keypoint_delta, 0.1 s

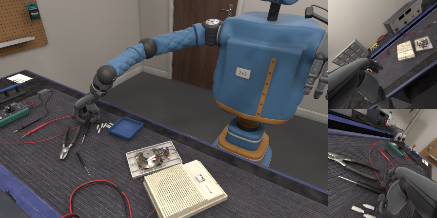R -304 540 717, 6 99 -12, -99 7 13, 9, tips 17 29 108, 26 64 109, 6 44 75, -13 40 67. L 402 268 533, 0 100 0, 55 0 83, 96, tips 17 13 122, 29 -106 123, 6 -107 125, -18 -107 121. Camera 548, 0 55 83, 100 0 0

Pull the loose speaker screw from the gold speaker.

R505473497495500501504499500t500500500i500500500m500500500r500500500 L500500500501500500501500500
